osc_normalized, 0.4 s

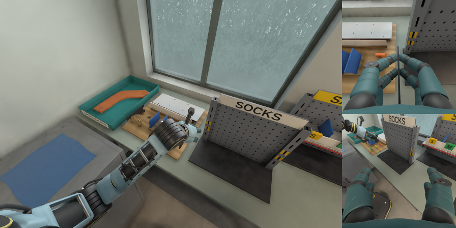R 182 -402 267, 79 39 -48, 42 -90 -5, 112, tips 19 -66 131, 19 66 131, -19 66 131, -19 -66 131. L 514 2 155, 68 -27 -68, -38 -93 -1, 0, tips 19 5 130, 19 -8 131, -19 -6 130, -19 6 130. Base. Head 11 44. Camera 132 14 613, 71 14 -69, 19 -98 0

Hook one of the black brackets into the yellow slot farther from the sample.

[0.000, -0.004, -0.001, 0.000, 0.000, 0.000, -1.00, 0.000, 0.000, 0.000, 0.000, 0.000, 0.000, 0.000, 0.000, 0.000, 0.000, 0.000, 0.000, 0.172, -0.248, -0.097, 0.000, 0.000, 0.000, 1.00, 0.000, 0.000, 0.000, 0.000, 0.000, 0.000, 0.000, 0.000, 0.000, 0.000, 0.000, 0.000, 0.000, 0.000, 0.000, 0.000, 0.000]
